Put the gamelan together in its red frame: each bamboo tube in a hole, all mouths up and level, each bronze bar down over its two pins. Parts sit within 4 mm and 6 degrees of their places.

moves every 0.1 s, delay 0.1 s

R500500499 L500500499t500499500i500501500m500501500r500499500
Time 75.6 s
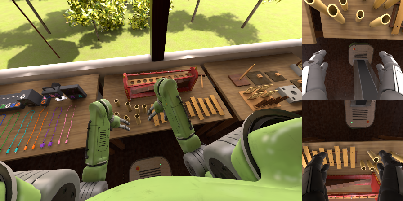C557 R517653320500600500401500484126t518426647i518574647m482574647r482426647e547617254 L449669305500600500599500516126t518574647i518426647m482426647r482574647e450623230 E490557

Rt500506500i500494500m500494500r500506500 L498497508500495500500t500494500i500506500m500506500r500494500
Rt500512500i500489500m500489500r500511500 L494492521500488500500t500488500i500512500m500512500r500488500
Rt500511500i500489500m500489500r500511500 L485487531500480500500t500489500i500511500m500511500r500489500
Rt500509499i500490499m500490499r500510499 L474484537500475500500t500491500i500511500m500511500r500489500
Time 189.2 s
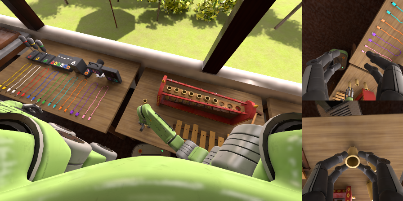C563 R494712304500600499406501534023t518481647i518521646m482519647r482482647e547645249 L353638292500600500486500599064t518540647i518461646m482461646r482540646e418602262 E500563

Rt500499500i500496500r500501499
Rt500505498i500494498m500491497r500508497
Rt500515494i500482492m500478491r500521491
Rt500523489i500471485m500468484r500532483
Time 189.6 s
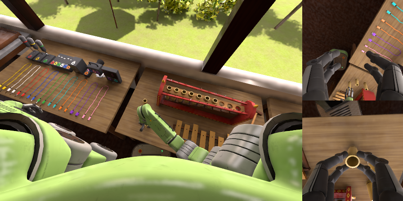C563 R494712304500600499406501534018t519483646i518517646m482516646r482485646e547645249 L353638292500600500486500599064t518540647i518461646m482461646r482540646e418602262 E500563

Rt500523489i500469484m500467483r500533482
R501497500r500531483
R504486503i500469484m500469483r500530483
R508473506t498521490i500470485
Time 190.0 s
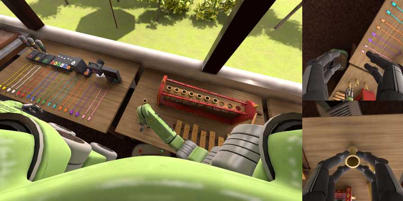C563 R494711304500600499406500534014t520486645i518516645m482513646r482488646e547645249 L353638292500600500486500599064t518540647i518461646m482461646r482540646e418602262 E500563

R514462511
R518455516
R522453519
R524453521
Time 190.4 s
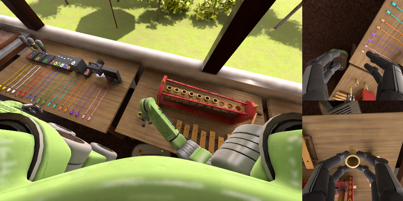C563 R500693311499600499406500534014t520486645i518516645m482513646r482488645e547642250 L353638292500600500486500599064t518540647i518461646m482461646r482540646e418602262 E500563

R526454521
R527455521500500499500
R530458521
R533461522
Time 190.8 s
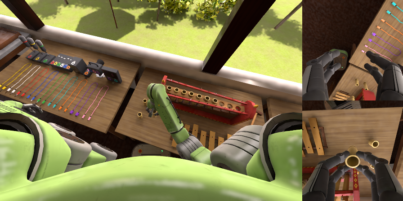C563 R511674320499600500406500534014t520486645i518516645m482513646r482488645e546634255 L352638292500600500486500599064t518540647i518461646m482461646r482540646e418602262 E500563

R538466524
R542471524
R545477523
R548480522
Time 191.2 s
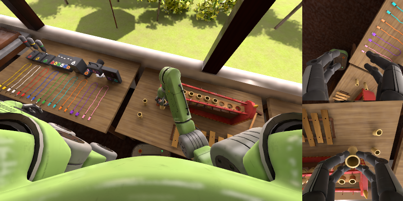C563 R528660330500600499406500534014t520486645i518516645m482513646r482488645e547624261 L352638292500600500486500599064t518540647i518461646m482461646r482540646e418602262 E500563

R550484519
R552487517
R554489514i501470484m501469482r501530483
R555492510
